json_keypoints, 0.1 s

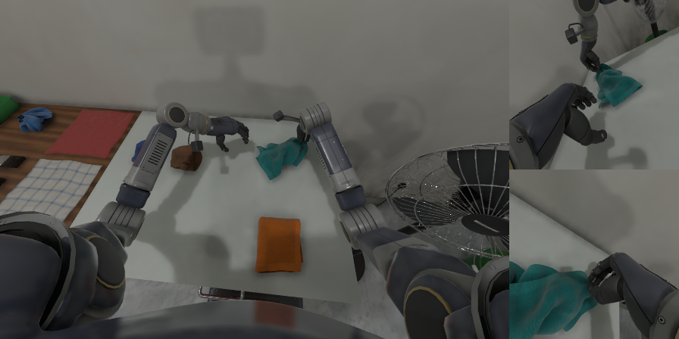R 620 -129 872, -2 -1 -100, 99 -17 -1, 0, tips 17 44 121, 22 60 125, 5 57 124, -13 54 121, -28 55 110. L 542 113 908, 11 -22 -97, -45 86 -24, 60, tips 14 -10 125, 21 -84 126, 4 -84 125, -13 -85 122, -28 -86 109. Base. Head 5 57. Camera 104 6 1431, 54 5 -84, 9 -100 0
{"right": {"points": [621.5, -126.8, 992.4, 609.7, -126.8, 872.6, 629.4, -130.3, 872.3], "thumb": [17.0, 43.7, 121.4], "index": [21.8, 59.9, 125.0], "middle": [4.7, 56.7, 124.2], "ring": [-13.0, 53.8, 121.2], "little": [-27.7, 55.2, 109.5]}, "left": {"points": [528.2, 138.8, 1024.2, 523.7, 147.2, 898.1, 559.6, 78.7, 917.5], "thumb": [14.4, -9.6, 124.5], "index": [21.1, -84.2, 125.6], "middle": [4.3, -84.5, 125.1], "ring": [-12.8, -84.7, 121.7], "little": [-27.9, -86.5, 109.3]}, "base": [0.0, 0.0, 0.000], "head": [0.086, 0.994]}

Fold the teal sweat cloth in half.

{"right": {"points": [617.7, -123.9, 1007.7, 607.8, -123.8, 887.7, 627.5, -127.2, 887.7], "thumb": [18.1, 59.4, 114.2], "index": [20.6, 46.8, 119.8], "middle": [4.1, 52.6, 122.6], "ring": [-13.0, 53.6, 121.1], "little": [-27.6, 55.2, 109.5]}, "left": {"points": [526.1, 141.7, 1024.1, 522.5, 149.1, 897.9, 559.0, 80.7, 918.3], "thumb": [14.5, -9.3, 124.5], "index": [21.1, -84.4, 125.6], "middle": [4.4, -84.7, 125.1], "ring": [-12.7, -84.9, 121.7], "little": [-27.8, -86.4, 109.3]}}
